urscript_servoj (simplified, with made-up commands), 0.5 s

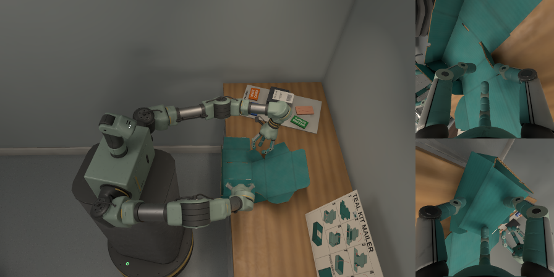R joints 117 2 -145 85 -3 38 79, 514 80 958, -10 57 -82, -14 80 58, 77, tips 0 -46 147, 40 23 146, -40 23 146. L joints 82 33 -62 40 149 -149 -27, 578 332 969, -27 -31 -91, 8 93 -35, 38, tips 0 27 146, 23 -13 146, -23 -13 147. Torso joints 364. Base. Camera 509 -607 2356, -12 56 -82, 98 21 0
right: servoj([2.0348, 0.0272, -2.5352, 1.4837, -0.0541, 0.6678, 1.3851])
right: rq_move(117)
right: set_thumb([0.000, -0.046, 0.147])
right: set_index([0.040, 0.023, 0.146])
right: set_middle([-0.040, 0.023, 0.146])
left: servoj([1.4236, 0.5776, -1.0799, 0.6992, 2.6047, -2.6024, -0.4756])
left: rq_move(187)
left: set_thumb([0.000, 0.027, 0.146])
left: set_index([0.023, -0.013, 0.146])
left: set_middle([-0.023, -0.013, 0.147])
set_torso([0.364])
set_base([0.000, 0.000, 0.0000])

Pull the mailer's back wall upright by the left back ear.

right: servoj([2.0347, 0.0252, -2.5362, 1.4835, -0.0542, 0.6664, 1.3863])
right: rq_move(115)
right: set_index([0.042, 0.023, 0.147])
right: set_middle([-0.040, 0.024, 0.147])
left: servoj([1.3129, 0.6098, -1.0270, 0.8260, 2.5014, -2.4911, -0.5034])
left: rq_move(186)
left: set_thumb([0.000, 0.028, 0.146])
left: set_index([0.024, -0.013, 0.147])
left: set_middle([-0.023, -0.014, 0.147])
set_base([0.000, 0.000, 0.0003])
